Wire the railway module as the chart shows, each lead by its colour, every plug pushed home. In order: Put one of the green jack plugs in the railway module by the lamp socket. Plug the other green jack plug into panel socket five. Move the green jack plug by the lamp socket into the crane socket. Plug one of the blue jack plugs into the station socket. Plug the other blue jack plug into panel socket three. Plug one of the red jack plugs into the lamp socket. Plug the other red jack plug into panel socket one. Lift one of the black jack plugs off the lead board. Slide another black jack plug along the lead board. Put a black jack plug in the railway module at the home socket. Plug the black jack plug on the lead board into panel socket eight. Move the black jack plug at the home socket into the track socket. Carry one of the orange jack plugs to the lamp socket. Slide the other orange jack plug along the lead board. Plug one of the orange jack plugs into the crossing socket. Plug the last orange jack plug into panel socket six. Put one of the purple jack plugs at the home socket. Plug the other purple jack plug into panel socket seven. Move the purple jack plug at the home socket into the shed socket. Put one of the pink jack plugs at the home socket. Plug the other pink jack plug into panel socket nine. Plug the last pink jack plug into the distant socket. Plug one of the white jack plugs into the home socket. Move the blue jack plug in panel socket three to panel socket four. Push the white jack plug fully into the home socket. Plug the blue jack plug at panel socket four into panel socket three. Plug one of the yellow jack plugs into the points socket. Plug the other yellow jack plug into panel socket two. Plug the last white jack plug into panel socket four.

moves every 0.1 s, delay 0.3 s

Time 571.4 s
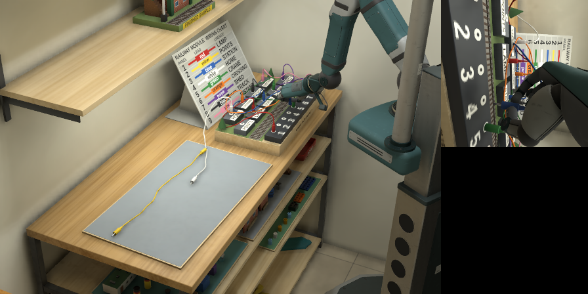C531 R567789810499574567401493507001t518534607i519556608m507545563e610664762

R500505499501499500500
R499507498502498499500
R499507498
R500506498501499500500
R500505499501499500500
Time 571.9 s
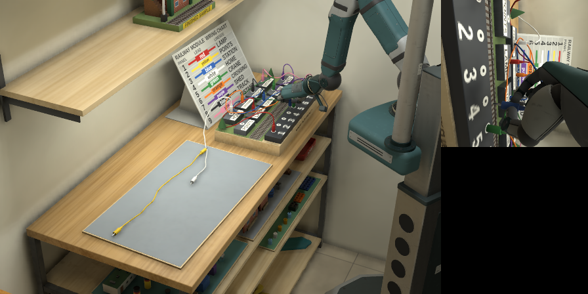C531 R567791809499573568400493506001t518534607i519556608m507545563e609665763

R500505499
R499505500
R500504500
R500503500
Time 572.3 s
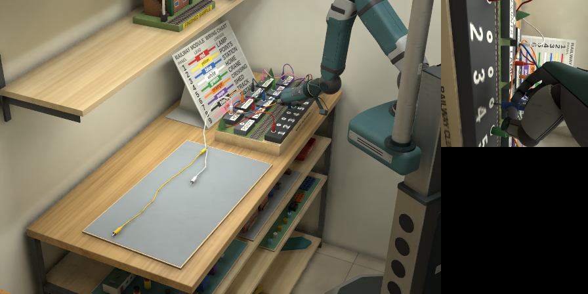C531 R566793809498572569400494504001t518534607i519556608m507545563e607667764

hold
Rt501506497i501494497
Rt501507497i501493497
Rt501508496i501492496
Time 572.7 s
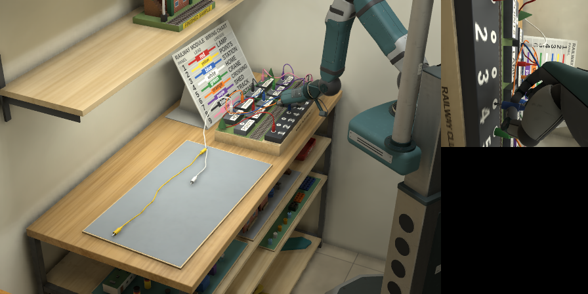C531 R566794809498572569400493504001t517534607i519556608m507545563e607668765

Rt502510495i501491495
R500499500i501490494
R500497500
R500497502t501509496i501492495
R500499503t500506497i500494497
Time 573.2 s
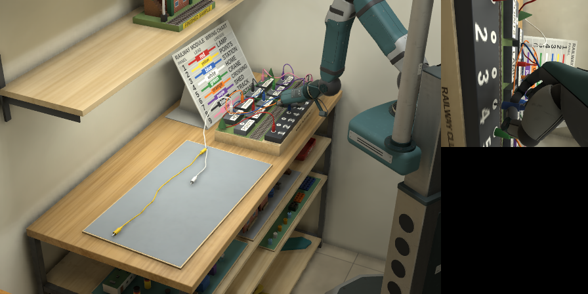C531 R566794809498572569400494504001t517534606i520555608m507545563e607668764

R499501502t500505498i500495498
R499503501
R500503500
R501503500i501495497
